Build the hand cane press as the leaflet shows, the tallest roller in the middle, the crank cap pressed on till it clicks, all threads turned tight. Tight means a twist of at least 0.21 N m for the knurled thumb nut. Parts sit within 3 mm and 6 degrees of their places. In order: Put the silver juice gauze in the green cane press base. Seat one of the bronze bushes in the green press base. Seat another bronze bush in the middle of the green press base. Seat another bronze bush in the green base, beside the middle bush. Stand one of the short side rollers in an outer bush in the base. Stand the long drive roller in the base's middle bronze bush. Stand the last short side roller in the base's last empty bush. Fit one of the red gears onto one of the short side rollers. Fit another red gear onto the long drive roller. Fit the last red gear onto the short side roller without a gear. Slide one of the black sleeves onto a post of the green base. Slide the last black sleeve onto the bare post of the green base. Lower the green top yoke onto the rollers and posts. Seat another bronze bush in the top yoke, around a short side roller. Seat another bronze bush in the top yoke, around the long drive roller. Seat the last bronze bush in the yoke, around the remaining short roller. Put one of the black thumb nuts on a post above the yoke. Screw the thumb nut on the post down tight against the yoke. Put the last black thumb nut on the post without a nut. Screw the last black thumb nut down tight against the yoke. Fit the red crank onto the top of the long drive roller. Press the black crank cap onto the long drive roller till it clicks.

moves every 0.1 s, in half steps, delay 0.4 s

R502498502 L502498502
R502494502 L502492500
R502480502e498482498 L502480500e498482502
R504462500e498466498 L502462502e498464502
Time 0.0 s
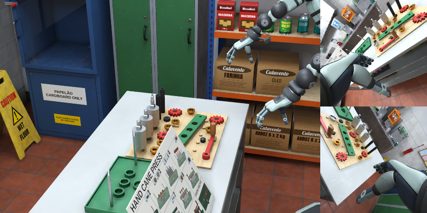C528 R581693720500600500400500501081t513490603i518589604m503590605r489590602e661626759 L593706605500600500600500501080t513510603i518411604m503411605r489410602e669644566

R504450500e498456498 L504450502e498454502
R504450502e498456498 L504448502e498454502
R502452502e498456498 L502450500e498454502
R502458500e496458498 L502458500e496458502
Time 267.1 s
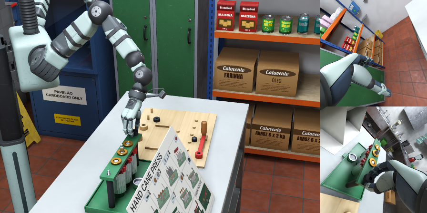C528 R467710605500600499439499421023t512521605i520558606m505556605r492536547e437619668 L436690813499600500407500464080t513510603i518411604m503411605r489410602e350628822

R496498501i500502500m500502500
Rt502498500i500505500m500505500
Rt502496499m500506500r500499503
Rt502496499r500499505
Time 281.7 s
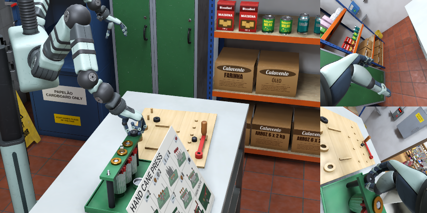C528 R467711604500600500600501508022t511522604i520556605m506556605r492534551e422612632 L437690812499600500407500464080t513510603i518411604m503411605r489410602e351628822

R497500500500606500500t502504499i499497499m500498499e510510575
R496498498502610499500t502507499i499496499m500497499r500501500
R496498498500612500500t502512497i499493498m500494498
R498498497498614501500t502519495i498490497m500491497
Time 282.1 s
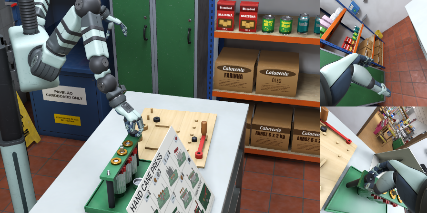C528 R467711604500600499577500437023t512521604i520557605m505556605r492535548e428609656 L437690812499600500407499464080t513510603i518411604m503411605r489410602e351628822

R498498497499614498500t502522493i498489497m500491497
R496498498499614498500t502522493i498489497m500491497r500500499
R496498498500612500500t502519495i499491498m500492498
R495498496502612499500t501508498i499496499m500497499
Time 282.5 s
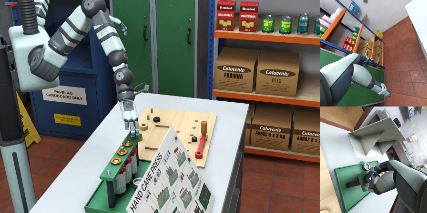C528 R467711604500600499508499400023t513520604i521556605m505556605r492536548e431613670 L437690812499600500407500464080t513510603i518411604m503411605r489410602e351628822

R495498496502610499500t501500500i500501500m500500499r500500501
R496496498500576500500t501499500m500501500r500500501
R496498498500532500500i500502500m500501500
Rt501500500i500502500m500501500
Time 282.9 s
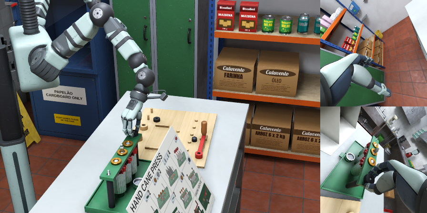C528 R467711605500600498432499427022t512520604i521555605m505555605r492536547e438620666 L437690812499600500407500464080t513510603i518411604m503411605r489410602e350628822

Rt501499500i500503500m500503500
Rt502497500i500506500m500507500r500499501
Rt502496500r500499504
R499500498t501497500r500499505
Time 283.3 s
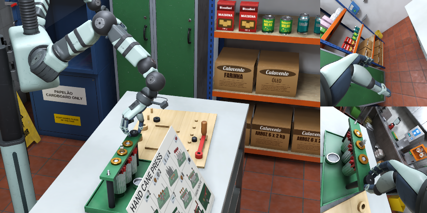C528 R467711604500600498407499464027t511517605i520557605m505556605r492536548e442624655 L437690812499600500407500464080t513510603i518411604m503411605r489410602e350628822

R500498500502494499500t500499500r500499505
R501498502500458500500t500501500
R498498501500416500500r500500502
R497498502500394500500
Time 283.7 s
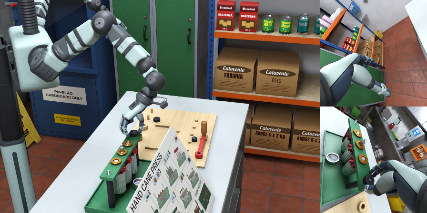C528 R466711604500600498407499463036t513514605i520562605m505562605r492535550e442624654 L437690812499600500407500464080t513510603i518411604m503411605r489410602e350628822

R495498504500388500500r500500501
R496498501500388500500e470474556
R499500498500388500500
R500500497500388500500
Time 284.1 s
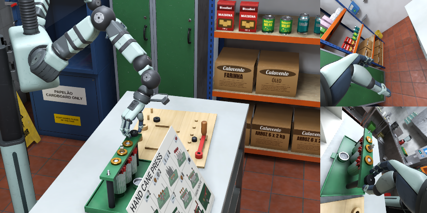C528 R467711604500600499429499429036t513514605i520563605m505563605r492534555e440622661 L437690812499600500407499464080t513510603i518411604m503411605r489410602e351628822

R499500498499388498500
R499500498500390497500
R499500498502390499500e480478425
R500500497500392500500e502502430
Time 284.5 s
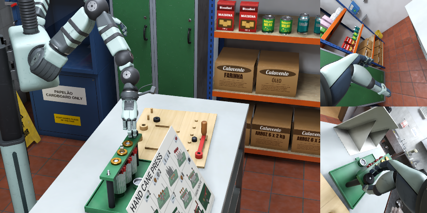C528 R467711605500600499504499400036t513514605i520563605m505563605r492534555e434615672 L436690813499600500407500464080t513510603i518411604m503411605r489410602e351628822

R500498497499392498500e514518423
R502498496499390498500
R500498497500388500500e485518383
R498498497500386500500
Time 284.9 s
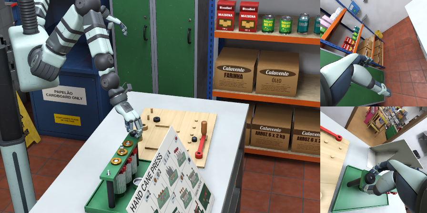C528 R466711605500600500575500434036t513514605i520563605m505563605r492534555e428609661 L436690812499600500407500464080t513510603i518411604m503411605r489410602e351628822

R496500498500386500500
R497500500500386500500
R499500498500386500500t500501500i500499500m500499500
R499500498500388500500t500505500i500496500m500496500e495556428
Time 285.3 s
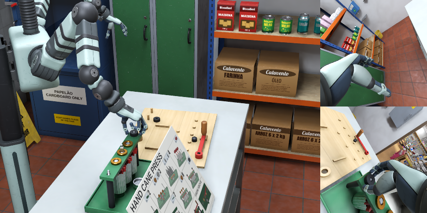C528 R467711605500600499600500508036t513514605i520563605m505563605r492534555e427612641 L437690812499600500407499464080t513510603i518411604m503411605r489410602e351628822

R497500500498390501500i500495500m500495500e489554433
R497498500498422501500t499505500i500495500m500495500
R496496501500468500500t499505500i499495500m500495500
Rt500502500i499499500m500499500
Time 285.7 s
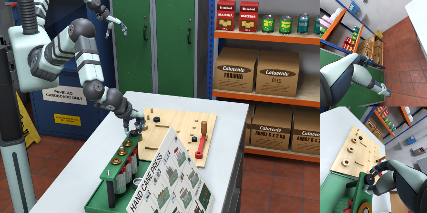C528 R467711604500600499560500580035t513515605i520563605m505563605r492534555e426621623 L437690812499600500407500464080t513510603i518411604m503411605r489410602e351628822

R495498504t501512497i499493499m500494498r500500499
R497498502500534500500t503524491i499488496m500490495r500500497
R497498502501578502500t503524491m500490495
R497498502500604500500t503525491i498487496m499488495
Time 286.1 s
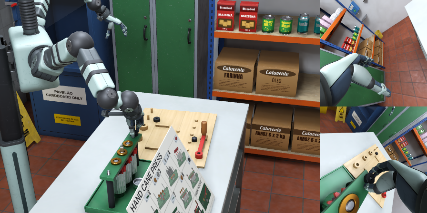C528 R467711604500600500519500598025t512520605i520559606m505558606r492534555e425629614 L437690812499600500407499464080t513510603i518411604m503411605r489410602e351628822

R497496502500612500500t504522493i498489497m499490497r500500498e499444564
R497496502500612500500t504524492i498488497m499488497r500500498
R498498501500612500500t505522493m500489497r500500498
R498498501499614498500t504520494i499490498m500491497r500500498
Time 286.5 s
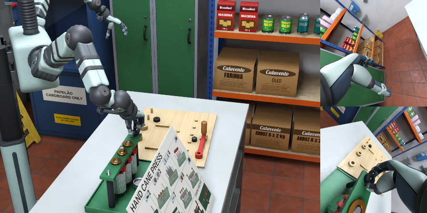C528 R467712604500600500553500585022t511522604i520557605m506556604r492534553e424625617 L437690812499600500407500464080t513510603i518411604m503411605r489410602e351628822

R498498501499614498500t504516495i499492498m500493497r500500498
R498498501500612500500t503513497i499494498m500495498r500500498
R498500501500610500500t503509498i499495499m500496499r500501498e527496623
R498500501500608500500t502507499i499496499m500497499e507496598
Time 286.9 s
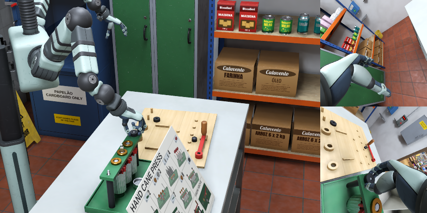C528 R467711604500600500598500519022t512522604i520557605m505556605r492534551e423614630 L437690812499600500407500464080t513510603i518411604m503411605r489410602e351628822

R497498500500608500500t502508498e507504581
R496498498499610498500t503511498i499495499m500496499r500501499
R496498498497612500500t503513497i499493498m500494498
R499498498498614501500t502514497
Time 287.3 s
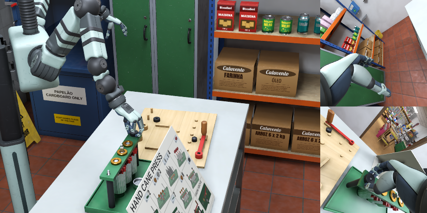C528 R467711604500600499581500442023t512521604i520557605m505556605r492535548e428609654 L437690812499600500407499464080t513510603i518411604m503411605r489410602e351628822

R499498498500614500500t501515496
R498498497499612498500t502516496i499493498
R498498497499612498500t502515496
R498498497500614500500t501508498i500497499m500497499
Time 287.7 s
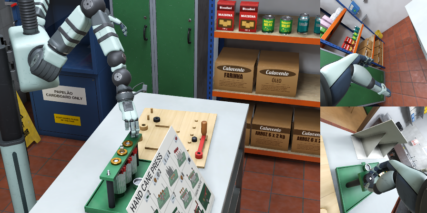C528 R467711604500600499514499401023t513521604i520557605m505556605r492536547e431613670 L436690813499600500407500464080t513510603i518411604m503411605r489410602e351628822

R496498495500614500500t501500500i500501500m500499500
R496496495500588500500t501500500m500501500
R498498497502542499500t501500500m500501500
R499498498502486499500t501500500i500502500m500502500
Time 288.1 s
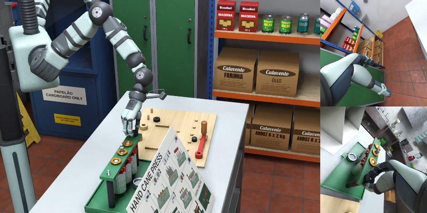C528 R467711605500600499437499423023t512521604i520557605m505556605r492536547e438619667 L437690813499600500407500464080t513510603i518411604m503411605r489410602e350628822

R498500501500432500500i500502500
R497500502500400500500t502497500i500505500m500505500
R497498502500388500500t501496499i500505500m500506499r500499504
R496498501500388500500r500498505
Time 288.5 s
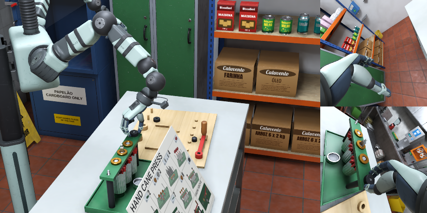C528 R467711604500600499408499461027t511518605i520558605m505557605r492536547e442624655 L437690812499600500407500464080t513510603i518411604m503411605r489410602e350628822

R497498500500388500500t500499500m500503500r500498507e469474542
R499500498500388500500
R499500498500388500500r500500503
R499500498502388499500r500500502
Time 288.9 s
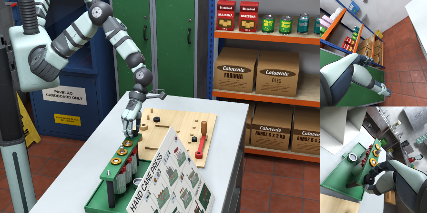C528 R467711605500600499456499410035t513515604i520563605m505562605r492535549e438619667 L437690813499600500407499464080t513510603i518411604m503411605r489410602e351628822

R500500497502390499500e474472427
R500500497500392500500e493494429
R500500497499394498500e513514429
R500498497499392498500e508518405
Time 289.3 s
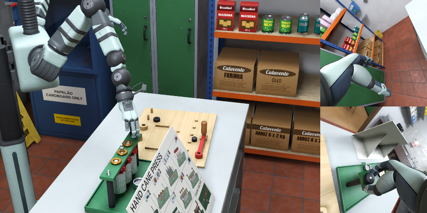C528 R466711605500600499536499407037t513514605i520564605m505564605r492534554e431613670 L436690813499600500407499464080t513510603i518411604m503411605r489410602e351628822

R500498497500388500500
R500498497502386499500
R498500497502386499500
R496500498500386500500
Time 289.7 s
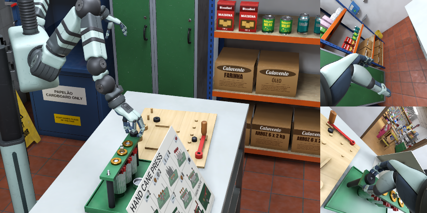C528 R467711605500600499592500460037t513515605i520564605m505564605r492533555e429610655 L436690812500600500407500464080t513510603i518411604m503411605r489410602e351628822

R497500500498386501500
R498500501498388501500t500503500i500498500m500497500
R497500500500388500500t500505500i500495500m500495500e495556431
R496498498500406500500t500505500m500495500e486548440
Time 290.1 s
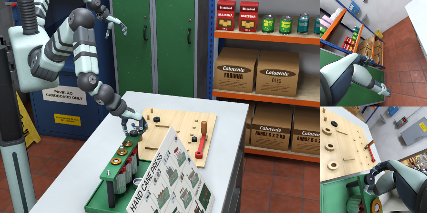C528 R467711604500600500592500540037t513515605i520564605m505564605r492533555e426615632 L436690812500600500407500464080t513510603i518411604m503411605r489410602e351628822

R496496498500450500500t500505500i500495500m500495500
R495498504t500505500i500496500m500496500
R496498505t500508498i499496499m500496498r500500499e496496498
Rt502521493i499490497m499490496r500500498
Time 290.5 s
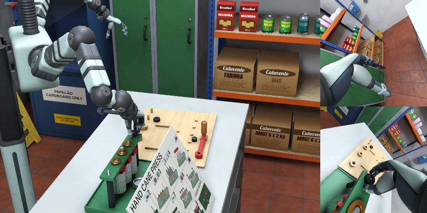C528 R467712605500600499532500595031t513518605i520561605m505561605r492533556e426626617 L437690812499600500407499464080t513510603i518411604m503411605r489410602e351628822

Rt503530487i498487495m499487494r500500497
Rt503524491i499490497m500490496
R497496502500516500500t502523491i498489497r500500498
R498496504500558500500t501519494i499491498m500492497r500500498
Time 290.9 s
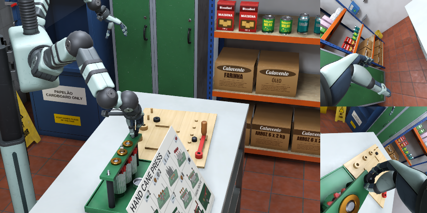C528 R467711605500600499520501598025t513520605i520558605m505558605r492533555e425629613 L437690812499600500407499464080t513510603i518411604m503411605r489410602e351628822

R498496504500594500500t502518494r500500498e495448546
R498496504499610498500t502519494r500500498e499444561
R500498503499612498500
R501496502502614499500t503521493r500500498
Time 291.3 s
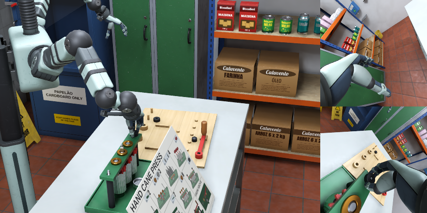C528 R467712604500600500529500596022t513523604i520557605m505557604r492534552e424628613 L437690812499600500407500464080t513510603i518411604m503411605r489410602e351628822

R500496500502614499500t503519494i498493498r500501498
R500498500500612500500t503518494m501493498
R500498500497612500500e532480620
R500498500497610500500t503516495i499494498m500495498r500501499e532492627
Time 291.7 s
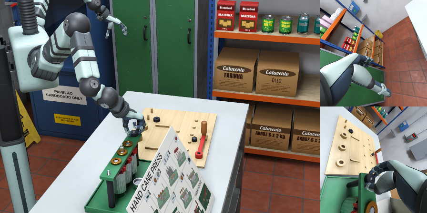C528 R467712604500600499589500546022t512522604i520557605m504557604r492534550e423616625 L436690812499600500407500464080t513510603i518411604m503411605r489410602e351628822

R499500498500608500500t503519494i499492498m500493497e514494603
R499498498500606500500t503520494m500492497e504498578
R498498497499608498500t504524491i499488497m500488496r500501499
R496498495499610498500t504525491i498487496
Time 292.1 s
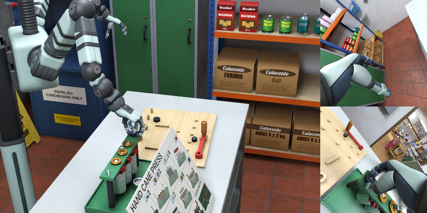C528 R467712604500600499594500466023t512522604i520557605m505557605r492534548e425609644 L436690812499600500407500464080t513510603i518411604m503411605r489410602e351628822

R498498497498614501500
R498498497498614501500t504524492i498488497m499489497
R496498495500614500500t504520494i498491498m500491497
R495498494500614497500t504515496i498493499m500493498
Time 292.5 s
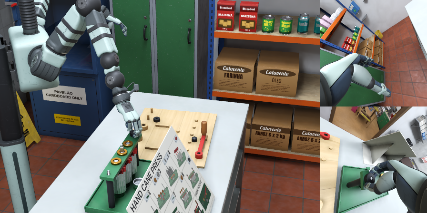C528 R467711605501600499542499409022t512522604i521557605m505557604r492536547e428609663 L436690812499600500407500464080t513510603i518411604m503411605r489410602e351628822

R494498495499614498500t505514496i498494498m500494498
R493496498500614500500t506514497i499495499
R496496498502602499500t508513497i499496499m499496499
R499498496502562499500t510511498m500499500
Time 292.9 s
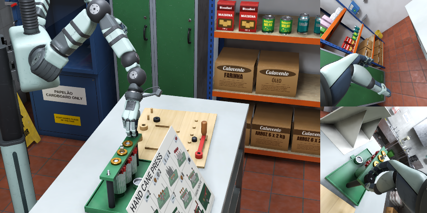C528 R467711605500600499462499408022t510522604i521556605m505557605r492536547e435617669 L437690813499600500407499464080t513510603i518411604m503411605r489410602e350628822

R501498492500524500500t510509498m500501500
Rt510507499i499497499m500502500
Rt509505499i499498499r500500501
Rt506503500i499499500
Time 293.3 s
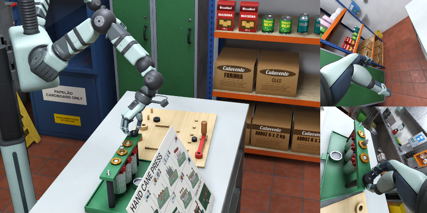C528 R466711605500600499409499459020t506522604i520556605m505554604r492536547e441623656 L436690813500600500407500464080t513510603i518411604m503411605r489410602e350628822

R500498490500498497500t502501500i500499500m500499500
Rt500501500i501500500m500499500r500500499
Rt501500500m501500500r500500499
R501500494502490499500t502500500i500501500m500501500
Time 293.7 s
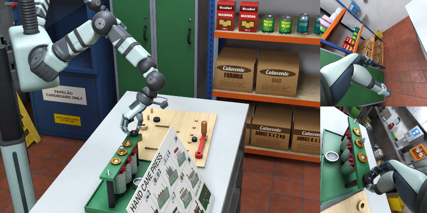C528 R466711605499600498407498464021t506522604i520557605m505555604r492536547e442624654 L436690813499600500407499464080t513510603i518411604m503411605r489410602e350628822

R502500496500458500500t503500500i500502500m500502500
R500500497500428500500t503498500i500504500m500504500
R497498500500414500500t505495500i500506500m500508500r500499503
R497498500500412500500t507494500m500508500r500499504
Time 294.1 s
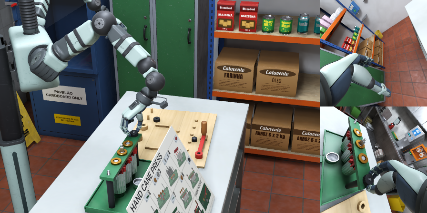C528 R466711605500600498407499463023t504520604i520557605m505555605r492536547e442624654 L436690812499600500407500464080t513510603i518411604m503411605r489410602e350628822

R498500501500412500500t506496500m500504500r500499504
R498500501500420500500t504504500i500498500m500498500r500499507
R499500498500452500500i500495500
R498500497m500496500r500499504
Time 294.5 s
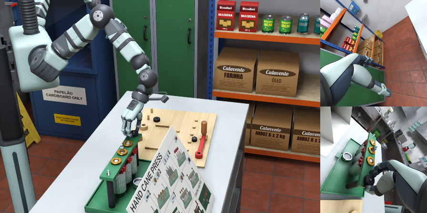C528 R467711604500600498438499422032t508516604i520561605m505561605r492535548e439620663 L437690812499600500407499464080t513510603i518411604m503411605r489410602e351628822

Rt500504500i500495500m500496500
R500500497502502499500t500498500i500496500m500496500
Ri500496500m500496500
R498498497500502500500i499500500m500496500
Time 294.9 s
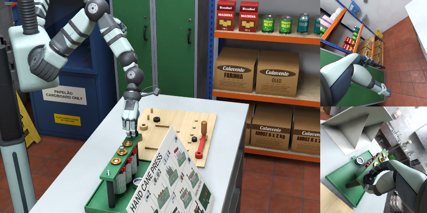C528 R467711604500600498479498402030t513518604i520560605m505561605r492534555e435616669 L436690812500600500407500464080t513510603i518411604m503411605r489410602e351628822

R496498498500502500500i500501500m500496501
R497500500500506500500m500496501
R497500500500518500500t500501500i500499500m500501500
R497500500500530500500t501513498i499493498m500495497r500500498
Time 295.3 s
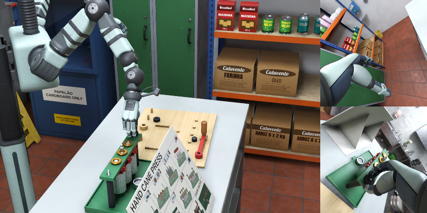C528 R467711604500600499478499402027t512516604i520556605m505557605r492534556e434616669 L437690812499600500407499464080t513510603i518411604m503411605r489410602e351628822

R498498501500536500500t502519496i499490497m500492496
R499498498500538500500t501514497i499493498m500494497r500500497
R499498498500538500500t502515496i499492498m499492497
R497498500500538500500t504518495i498491497m499491496r500500498
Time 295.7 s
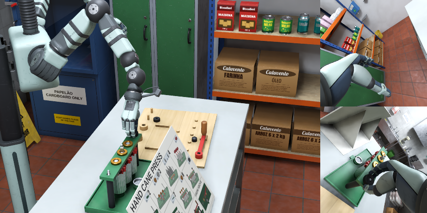C528 R467711604500600499469499405027t512516604i520556605m505555606r492534556e435616669 L436690812499600500407500464080t513510603i518411604m503411605r489410602e351628822

R496498498500536500500t506522494i498490497m499489496r500500498
R496498498500536500500t508524493i498488496m500488495r500500498
R497498500499538498500t510527490i498487495m500487494r500500498
R497498500502538499500t511529489i498487495m499486494r500500498
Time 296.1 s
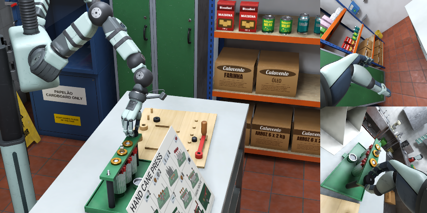C528 R467711604500600499444499417022t509519603i520554605m505555605r492534553e438619666 L437690812499600500407499464080t513510603i518411604m503411605r489410602e351628822

R497498500502538499500t512529489r500500498
R497498500500538500500t513529489r500501498
R496498498500538500500
R498498497500534500500
